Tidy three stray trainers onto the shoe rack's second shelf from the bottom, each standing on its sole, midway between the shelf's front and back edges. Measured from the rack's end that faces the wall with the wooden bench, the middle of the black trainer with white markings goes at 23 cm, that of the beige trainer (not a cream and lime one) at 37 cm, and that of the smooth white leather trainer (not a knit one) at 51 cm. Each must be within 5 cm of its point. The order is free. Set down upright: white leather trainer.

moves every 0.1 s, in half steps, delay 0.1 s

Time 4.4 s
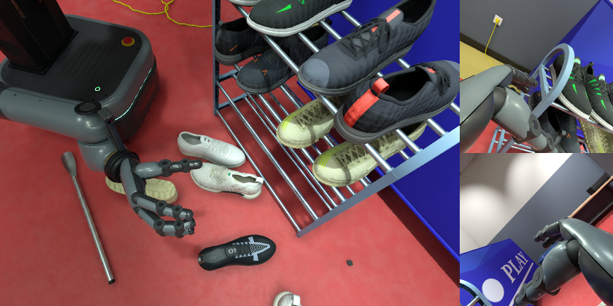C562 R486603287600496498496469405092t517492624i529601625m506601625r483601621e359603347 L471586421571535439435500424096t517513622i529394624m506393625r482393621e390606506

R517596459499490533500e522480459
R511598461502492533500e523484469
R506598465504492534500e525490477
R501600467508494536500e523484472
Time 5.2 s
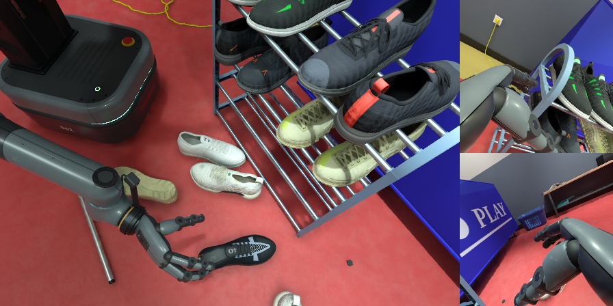C562 R489645273591541511520480404092t517492624i529601625m506601625r483601621e369593330 L471586421571535439435500424096t517513622i529394624m506393625r482393621e390606506

R495522491502500509500
hold
hold
hold
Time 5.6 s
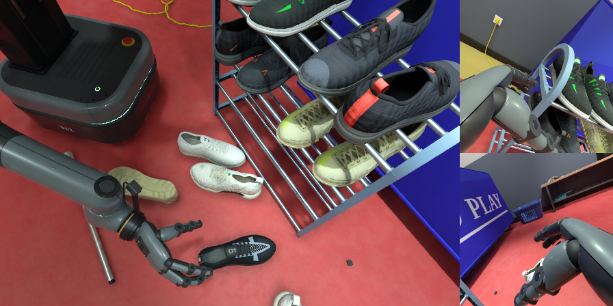C562 R488649272588546512522482404092t517492624i529601625m506601625r483601621e372590326 L471586421571535439435500424096t517513622i529394624m506393625r482393621e390606506

R500502500
R500508500e500504497 L500506500e500508500
R500516500e500514494 L500518500e500518500
R500528500e499526496 L500528500e500530500
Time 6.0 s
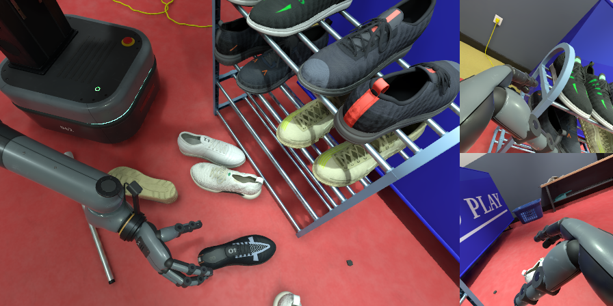C562 R488650272588546512522482404092t517492624i529601625m506601625r483601621e372590326 L471587421571535439435500424096t517513622i529394624m506393625r482393621e390607506

R500538500e500538500 L500538500e500538500
R500548500e504548507 L500548500e500540503
R500552500e506554516 L500552500e498538504
R500546500e504548510 L500544500e497538503
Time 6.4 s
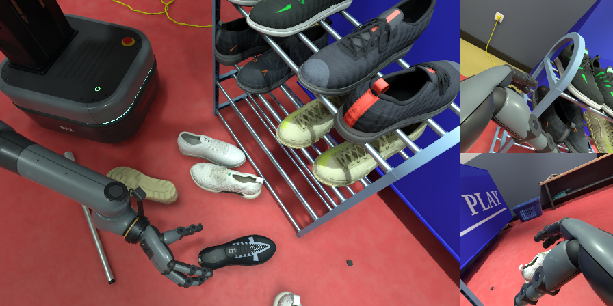C562 R488660271588546512522482404092t517492624i529601625m506601625r483601621e372599326 L471597421571535439435500424096t517513622i529394624m506393625r482393621e390615507

R500540500e500542503 L500540500e500540500
R500540500e499540499 L500540500e500540500
R501538501e499538496 L500538500e500542500
R500538500e497538497 L500538500e500540500
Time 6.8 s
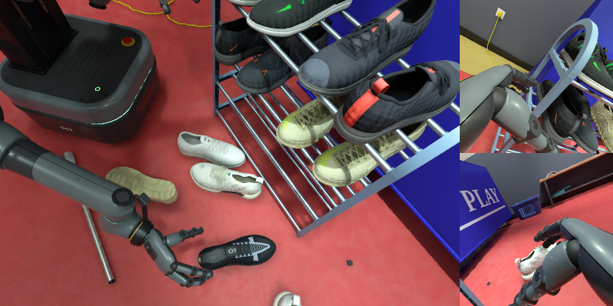C562 R488669272588546512522483404092t517492624i529601625m506601625r483601621e373609328 L472606421571535439435500424096t517513622i529394624m506393625r482393621e390623507

R499540499e500540500 L500540500e500540500
R500542500e500542503 L500542500e500540500
R500538500e499538499 L500538500e500540500
R500538500e497538497 L500536500e500540500
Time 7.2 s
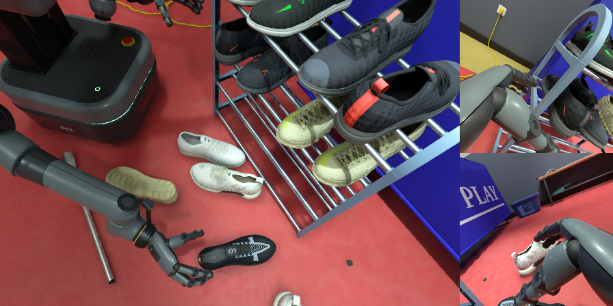C562 R488678272588546512522482404092t517492624i529601625m506601625r483601621e373618328 L472615421571535439435500424096t517513622i529394624m506393625r482393621e390632507

R500540500e500540500 L500538500e500540500
R500540500e499540499 L500540500e500540500
R500538500e500540500 L500540500e500540500
R500538500e500540500 L500540500e500540500
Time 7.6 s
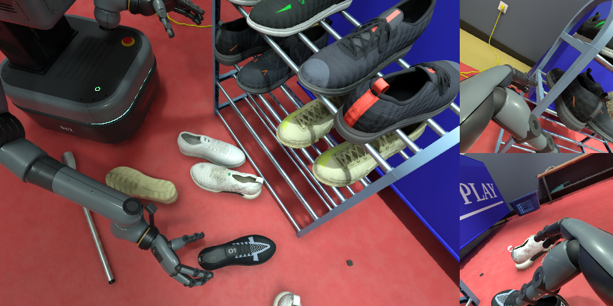C562 R488687272588546512522482404092t517492624i529601625m506601625r483601621e373626328 L472624421571535439435500424096t517513622i529394624m506393625r482393621e390641507

R500540500e500540500 L500540500e500540500
R500534500e496534493 L500534500e500542497
R500524500e493522483 L500524500e502540493
R500512500e495512488 L500512500e502524496
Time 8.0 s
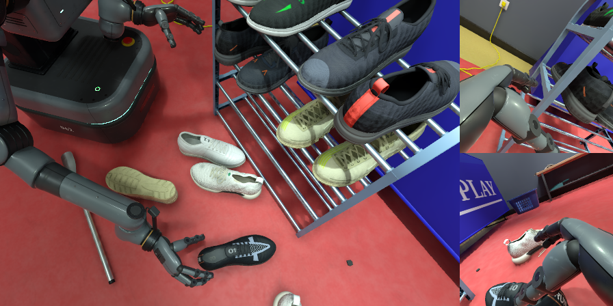C562 R488695272588546512522483404092t517492624i529601625m506601625r483601621e372635327 L472632421571535439435500424096t517513622i529394624m506393625r482393621e390650507

Re499504499
R500500500
hold
hold
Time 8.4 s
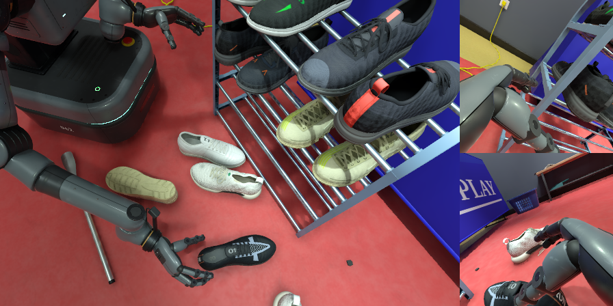C562 R488696272588546512522482404092t517492624i529601625m506601625r483601621e372636326 L472633421571535439435500424096t517513622i529394624m506393625r482393621e391653506

hold
R503508500 L507500507501502499500
R507516502 L515500516503504497500
R513524502 L525498528504506496500
R520530501t500502500i500498500m500498500r500498500e545544559 L533496537507508493500
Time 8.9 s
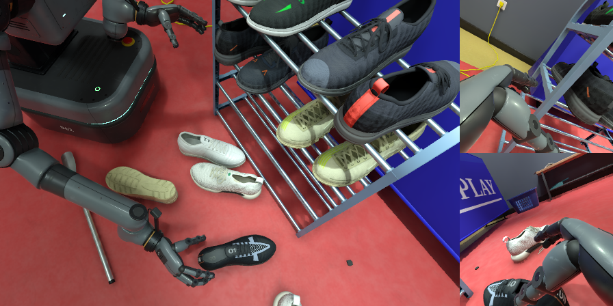C562 R489698272588546512522482404092t517492624i529601625m506601625r483601621e373638328 L474633424570535438434502425096t517513622i529394624m506393625r482393621e391653509

R518534503t500507502i500496501e562550579 L537496539509508495500
R513538502500502503500t500502500i500498500e568534571 L537496539509508495500
R512536505e565514547 L536496538507508493500
R514534504e562498522 L543496545509510492500
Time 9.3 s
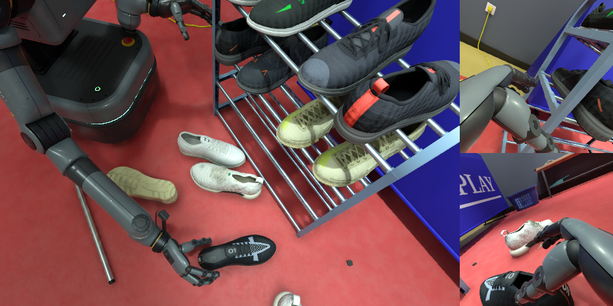C562 R493706272588547512522483404086t517497624i528598625m506599625r483599621e386647342 L482632433568536436429510430096t517513622i529394623m506393625r482393621e394648520

R514532501 L551494554512512492500
R511524501t500499500 L549494553510512491500e516450563
R508514501 L543494545509510492500e514454552
R503508500 L530496534506506495500e508466533
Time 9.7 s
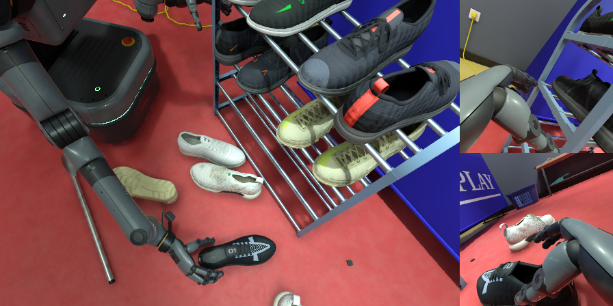C562 R495712273588547512522483404088t517495624i528598625m506599625r483599621e398645344 L493631444564537433424519438096t517513622i529394623m506393625r482393621e398639534

L520498522504502496500
L511500512503500497500
hold
L500500500500500500500
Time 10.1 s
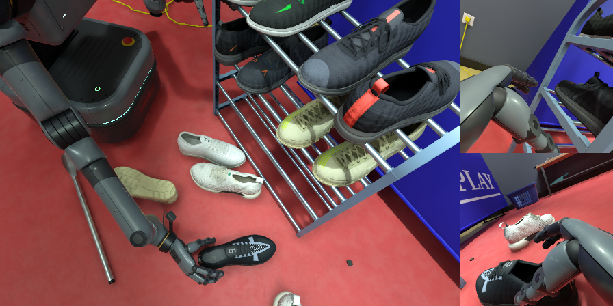C562 R495713273588547512522483404088t517494624i528598625m506599625r483599621e399644344 L497631448564538433423523440096t517513622i529394623m506393625r482393621e399633539

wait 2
R500508500e503504497 L500508500e500508500
R500522500e503520497 L500522500e500522500
R501536499e501534499 L500536500e500536500
R501536499e500540500 L500536500e501538501
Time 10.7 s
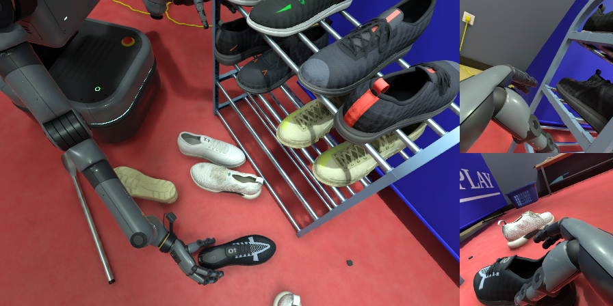C562 R495716273587547512522483404088t517494624i528598625m506599625r483599621e400646343 L497634448564538433423523440096t517513622i529394623m506393625r482393621e399635539

R501526499e499530501 L500526500e501528501
Re500512500 Le500512500
L500502500
hold
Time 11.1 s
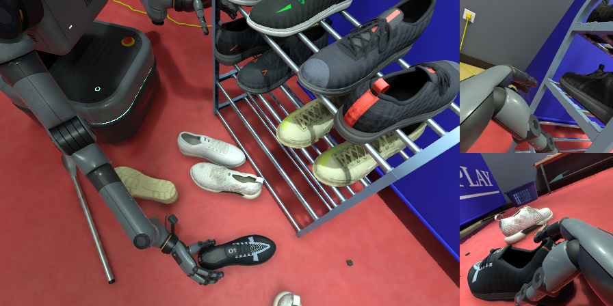C562 R496721273588547512522483404088t517494624i528598625m506599625r483599621e400652343 L497639448564537433423523440096t517513622i529394623m506393625r482393621e399641539

R499502501
hold
Rt500503500i500497500m500497500r500497500
Rt500504500i500496500m500495500r500495500
Rt500504500i500496500m500495500
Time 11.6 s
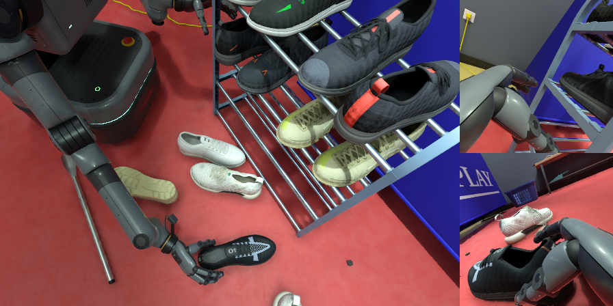C562 R495721273588547512522483404084t517496624i528596625m506598625r483597621e400652343 L497639448564538433423523440096t517513622i529394623m506393625r482393621e399641539

Rt500504500i500496500m500495500r500495500
Rt500504500i500496500m500495500r500495500
Ri500496500m500495500r500495500
Rt500498500i500496500m500495500r500495500
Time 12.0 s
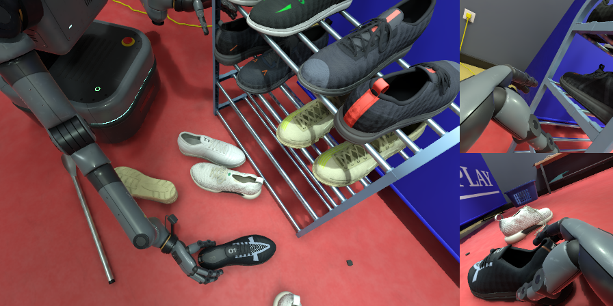C562 R495721273588547512522483404074t517501624i528591625m506591625r483591621e400652343 L497639448564538433423523440096t517513622i529394623m506393625r482393621e399641539

Ri500496500m500495500r500495500
Ri500496500m500495500r500495500
Ri500496500m500495500r500495500
Rt500499500i500496500m500495500r500495500
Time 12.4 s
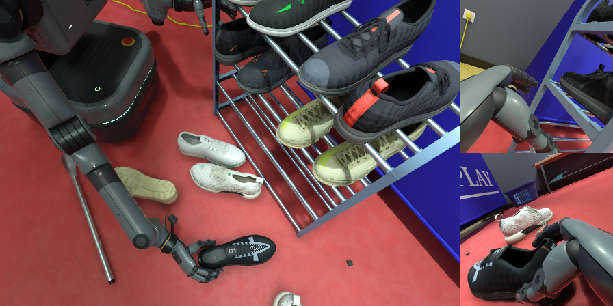C562 R495721273588547512522483404071t517498624i527586625m506585625r484585621e400652343 L497639448564538433423523440096t517513622i529394623m506393625r482393621e399641539

Ri500496500m500495500r500495500
Ri500496500m500495500r500495500
Rt500499500i500495500m500495500r500495500
Ri500495500m500501500r500495500
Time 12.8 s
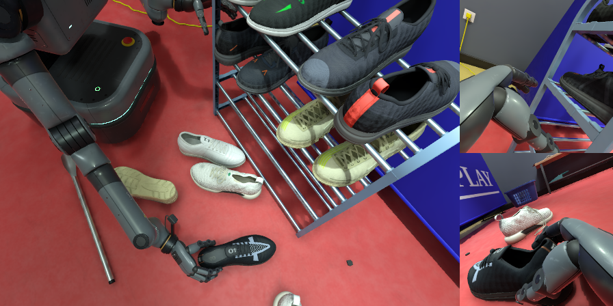C562 R495721273588547512522483404067t517497624i527582625m506580625r485579621e400652343 L497639448564538433423523440096t517513622i529394623m506393625r482393621e399641539

Ri500495500m500501500r500495500
Rt500499500i500495500r500499500
Ri499495500r500501500
Rt500501500i500499500m500499500r500499500
Rt500518502i499491498m500495499r500498500
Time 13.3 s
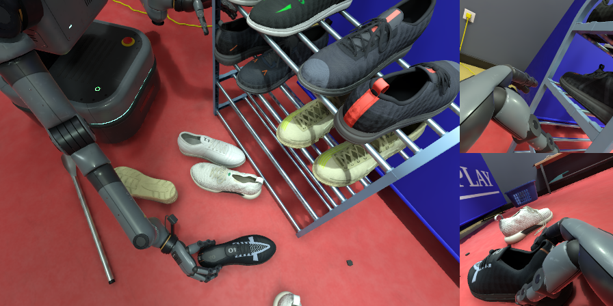C562 R495721273588547511522483404066t517496624i526576625m506580625r485576621e400652343 L497639448564538433423523440096t517513622i529394623m506393625r482393621e399641539

Rt501534500i499483496m500490498r500496499
Rt502543497i498477494m500489497r500494499
Rr500493499
Rt502542496i498476494m500490498
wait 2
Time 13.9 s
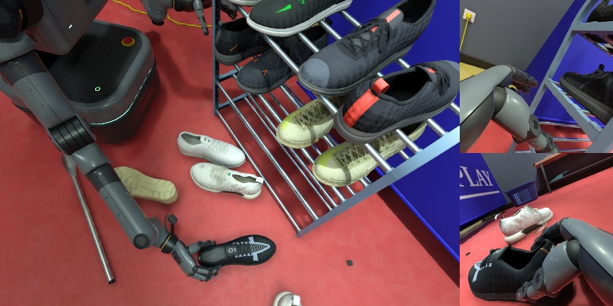C562 R495721273587547512522483404059t517500624i526575625m506577624r485575621e400652343 L497639448564538433423523440096t517513622i529394623m506393625r482393621e399641539

R499490499500500497500
R497476500500500494500
R494456505502498493500
R490442509501496492500
R485438516501496492500
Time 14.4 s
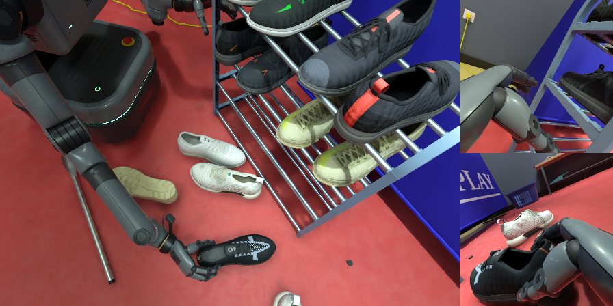C562 R495716273589545512522483404059t515500624i526575625m506577624r485575621e393655345 L497639448564538433423523440096t517513622i529394623m506393625r482393621e399641539

R482434519502496493500e397490450
R480434529503494492500t504541495m500490497e392454411
R469432546503492492500e397424399
R455426558503490497500e401412412
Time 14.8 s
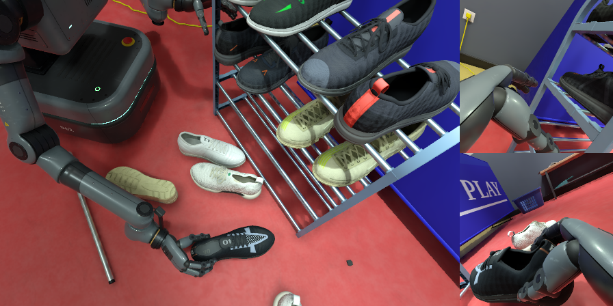C562 R491703277590540515524482405059t515500624i526575625m506577624r485575621e373652335 L497639448564537433423523440096t517513622i529394623m506393625r482393621e399641539

R456424562503486500500
R466418565503486497500t505542496
R478412565503484497500
R489412566500482497500
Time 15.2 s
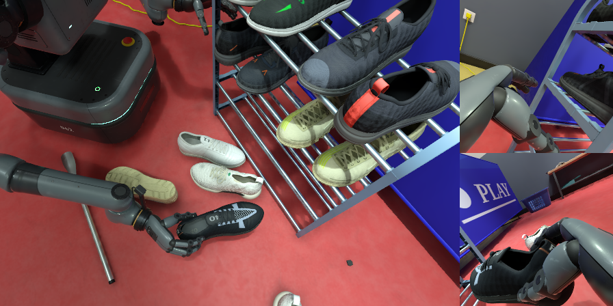C562 R481686290589540522531483407059t515500624i526574625m506577624r485575621e354633319 L497639448564537433423523440096t517513622i529394623m506393625r482393621e399641539

R506414564500482497500
R523418562500482497500
R539428553500482497500
R544444544500484497500
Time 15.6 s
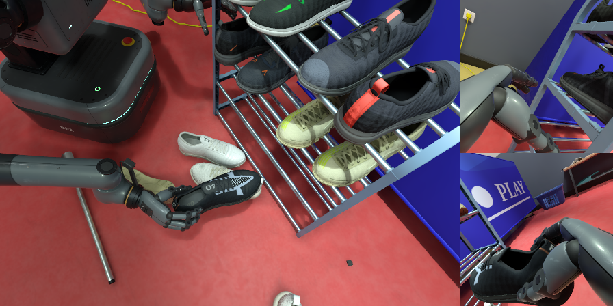C562 R481669305586539533542482411059t516500624i526574625m506576624r485575621e351616311 L497639448564538433423523440096t517513622i529394623m506393625r482393621e399641539

R541460531500488497500
R533474519501492499500
R518486508501496499500
Rt506542496m500491498
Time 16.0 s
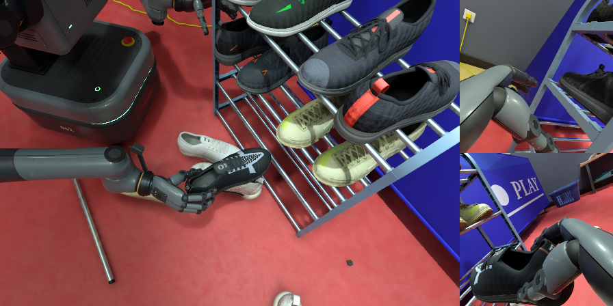C562 R490660313583539541550483415059t516500624i526574625m506576624r485575621e358610308 L497639448564538433423523440096t517513622i529394623m506393625r482393621e399641539

hold
hold
R512498505501498499500e513498497
R526500512501496499500e532496493
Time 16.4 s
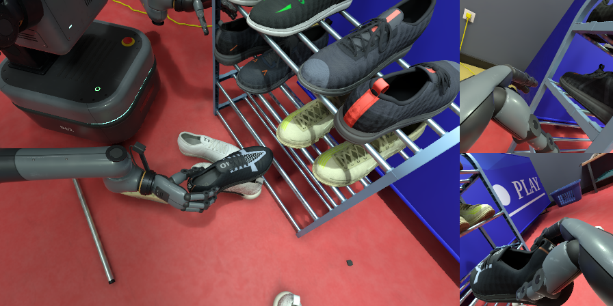C562 R490660313582539541551482416059t517500624i526575625m506576624r485574621e358610307 L497639448564538433423523440096t517513622i529394623m506393625r482393621e399641539

R547498520499496499500e546506494
R563500529497494500500e565510496
R581502538497492503500e584500495
R592500544497490503500e601494499
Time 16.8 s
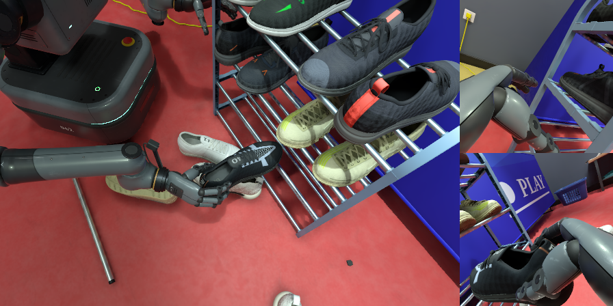C562 R500660317581539544554482418059t518500624i526575625m506576624r485574621e369611306 L497639448564538433423523440096t517513622i529394623m506393625r482393621e399641539

R594498545497490500500e602496506
R592500544499492501500t503542496e597494513
R588502545499494501500e594500521
R585502545499496501500e588500527
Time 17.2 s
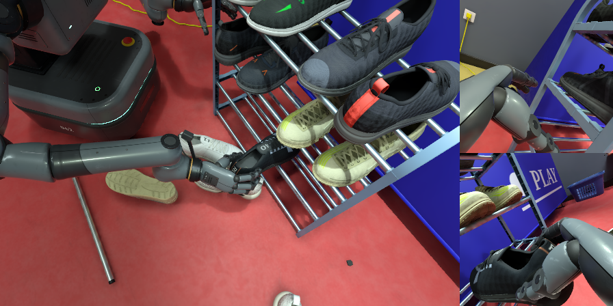C562 R521661328577541549560481422059t518500624i526575625m506576624r485574621e391610307 L497639448564538433423523440096t517513622i529394623m506393625r482393621e399641539

R579506545e582504532
R572506543
R560510538
R551512530
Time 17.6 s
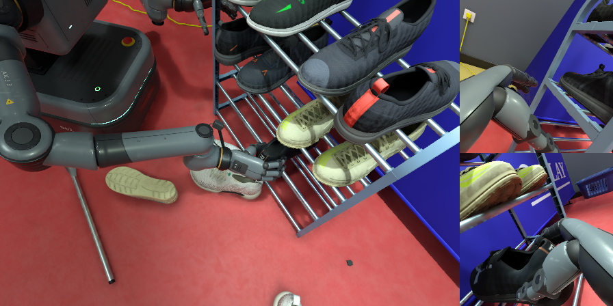C562 R539663338575542551562481424059t517500624i526575625m506576624r485574621e409612315 L497639448564538433423523440096t517513622i529394623m506393625r482393621e399642539

R535516522
R522516513
R512512508
R507508505
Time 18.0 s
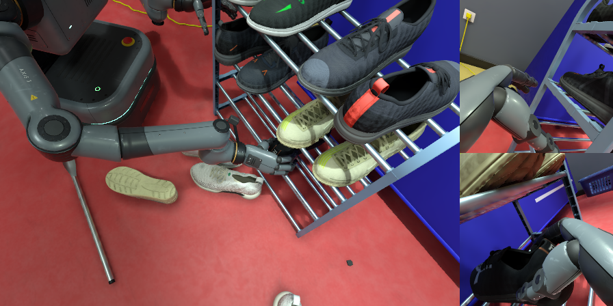C562 R547666343575542550562481424059t517500624i526575625m506576624r485574621e417615321 L497639448564538433423523440096t517513622i529394623m506393625r482393621e399642539

hold
hold
R500502500t502532499i499483496m500493499r500495499
Rt500511501i500494499m500498500r500498500
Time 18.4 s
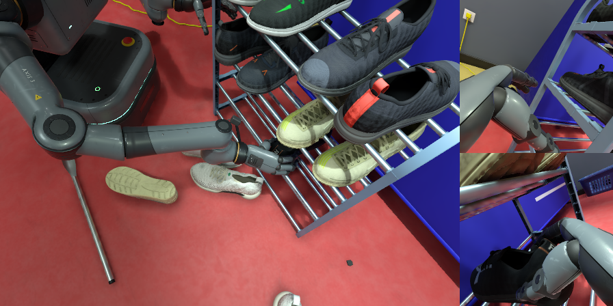C562 R548667343576542550562481424059t517500624i526575625m506576624r485574621e418616322 L497639448564538433423523440096t517513622i529394623m506393625r482393621e399642539

Rt500499500i500501500m500501500r500501500
Ri500501500m500501500r500502500
Rt499499500i500502500m500502500r500502500
Rt499498501i500502500m500502500r500503500
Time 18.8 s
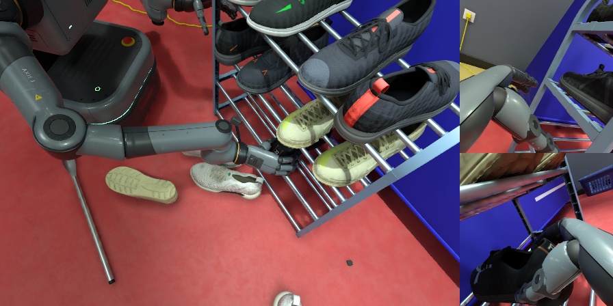C562 R548667343576542550561481423064t518497624i526577625m506578625r485576621e418616322 L497639448564538433423523440096t517513622i529394623m506393625r482393621e399642539

Rt499495500i501507500m500508500r499507500
Rt500490498i501515500m500517500r499516500
Rt500491497i502518500m500516500r498518500
Rt500494498
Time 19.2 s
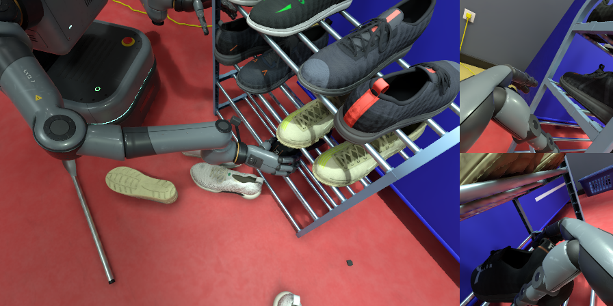C562 R548667343576542550561481423083t517490623i527588625m506590625r484587621e418616322 L497639448564538433423523440096t517513622i529394623m506393625r482393621e399642539

Rt500499500i501505499
Rt500503501r500502500
Rt500505502m500501500
Rt500505502
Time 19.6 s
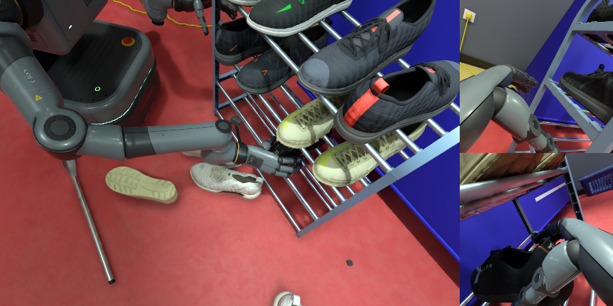C562 R548667343576542550561481423092t517488622i528596625m506596625r483597621e418616322 L497639448564538433423523440096t517513622i529394623m506393625r482393621e399642539

Rt500505501
R499500499t500505501
R492498494
R484496488t500504500
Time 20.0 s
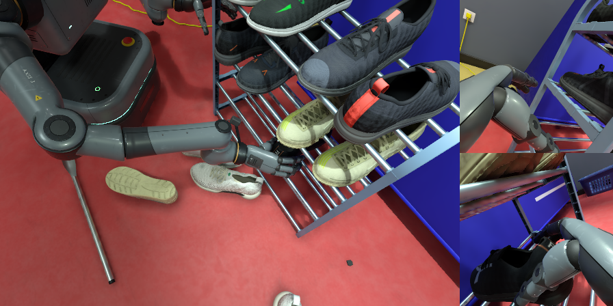C562 R548667343576542550561481423087t517493623i528597624m506597625r483597621e418617322 L497639448564538433423523440096t517513622i529394623m506393625r482393621e399642539

R472492477
R461490468
R447488458499498501500
R438488454497494500500t500498500i500502500m500502500r500502500
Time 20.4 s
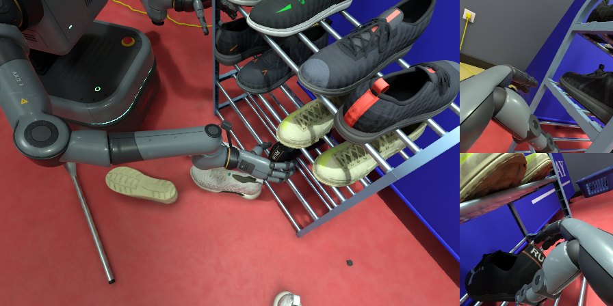C562 R540666337576542550561481423084t517496623i528597624m506597625r483597621e412615317 L497639448564537433423523440096t517513622i529394623m506393625r482393621e399642539

R438484456494490500500t500496500i500504500m500504500r500504500e438472464
R441482467493484501500e444470470
R449474478492476499500t500498500e445480477
R453474489490470501500e447490483
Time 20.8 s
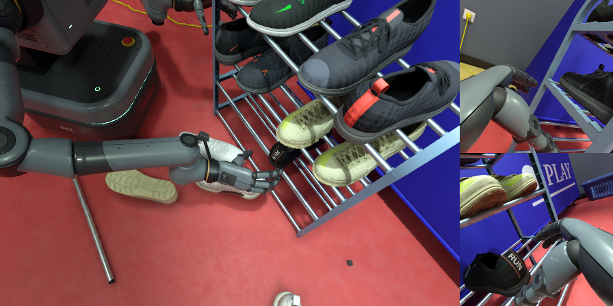C562 R527662329570545555568477431092t517492623i529601624m506601625r483600621e399609309 L497639448564537433423523440096t517513622i529394623m506393625r482393621e399641539

R456472496487466501500e447506488
R458472497487464501500e448526495
R459478496487466501500e450544504
R459480496487466501500
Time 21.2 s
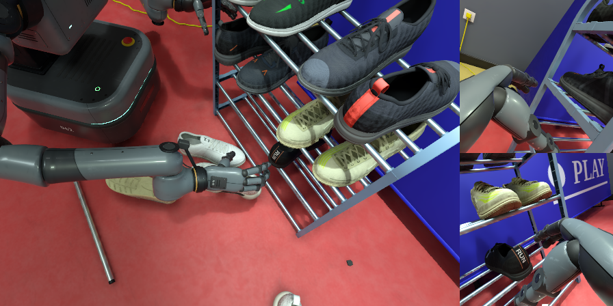C562 R516656328554551566584472453092t517492623i529601624m506601625r483601621e387609307 L497639448564538433423523440096t517513622i529394623m506393625r482393621e399641539

R459488496487466501500
R459492496487466501500
R458498497487466501500
R460498500489464499500
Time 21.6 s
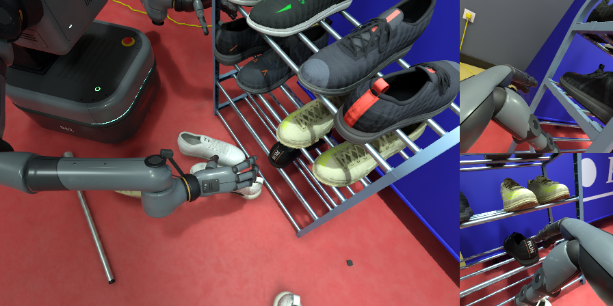C562 R506654327536559572593470479092t517492623i529601624m506601625r483601621e381617308 L497639448564538433423523440096t517513622i529394623m506393625r482393621e399641539

R460502500489464499500
R459506499487464501500
R459510499487466501500
R460514500487466501500
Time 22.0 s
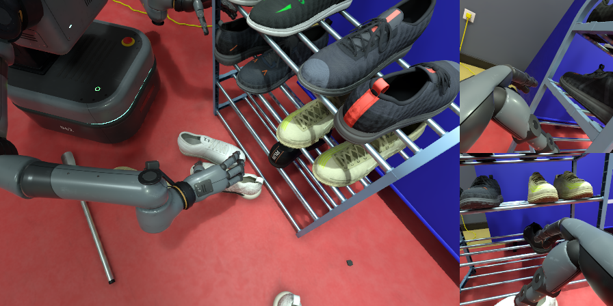C562 R496656327516567573595469507092t517492623i529601624m506601625r483601621e381618309 L497639448564538433423523440096t517513622i529394623m506393625r482393621e399641539

R460516500487464501500e517492498
R460518500486464499500
R460520500484466500500
R462524502486466502500
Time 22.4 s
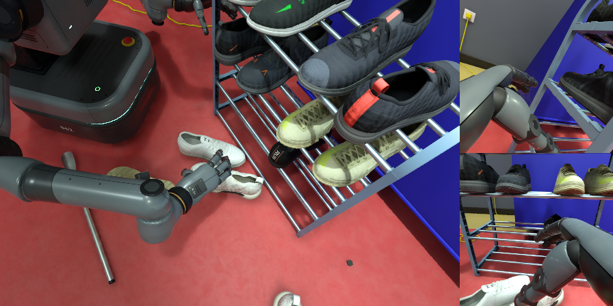C562 R486660326497574567589472535092t517492623i529601624m506601625r483601621e384618309 L497639448564538433423523440096t517513622i529394623m506393625r482393621e399642539

R460530500486466502500
R459534502487466501500
R459536502487466501500
R459542502486466502500
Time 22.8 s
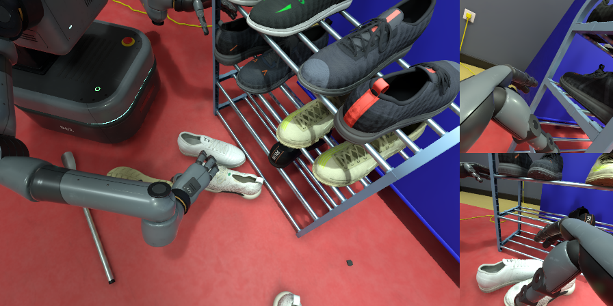C562 R476667326481581556577477560092t517492623i529601624m506601625r483601621e386618309 L497639448564538433423523440096t517513622i529394623m506393625r482393621e399642539

R459544502486466502500
R457548503486466502500
R457554503486466502500
R459560502486466502500e511506506
